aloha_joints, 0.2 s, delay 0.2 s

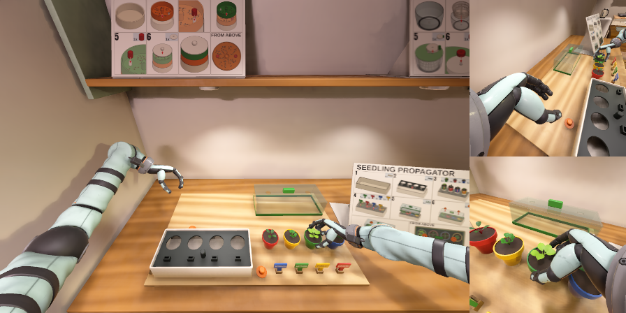R joints 43 84 -68 106 103 -12 32, 464 -285 62, -1 62 -79, 100 1 0, 35, tips 13 7 105, 13 72 105, 5 37 60. L joints 59 37 -10 54 127 -119 30, 566 225 200, -48 -45 -76, -76 64 11, 32, tips 12 -17 104, 18 -61 105, 4 -62 105. Torso joints 303. Base. Camera 122 0 597, 86 0 -51, 0 -100 0
[1.035, 0.654, -0.172, 0.947, 2.212, -2.071, 0.522, 0.40, 0.012, -0.017, 0.104, 0.018, -0.061, 0.105, 0.004, -0.062, 0.105, 0.743, 1.458, -1.187, 1.850, 1.792, -0.208, 0.552, 0.43, 0.013, 0.007, 0.105, 0.013, 0.072, 0.105, 0.005, 0.037, 0.060, 0.303, 0.000, 0.000, 0.000]

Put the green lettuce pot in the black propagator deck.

[1.034, 0.656, -0.172, 0.950, 2.214, -2.073, 0.525, 0.40, 0.012, -0.017, 0.104, 0.018, -0.061, 0.105, 0.004, -0.062, 0.105, 0.900, 1.555, -1.272, 1.964, 1.600, -0.234, 0.872, 0.25, 0.013, 0.022, 0.104, 0.014, 0.058, 0.105, 0.005, 0.037, 0.056, 0.302, 0.000, 0.000, 0.000]
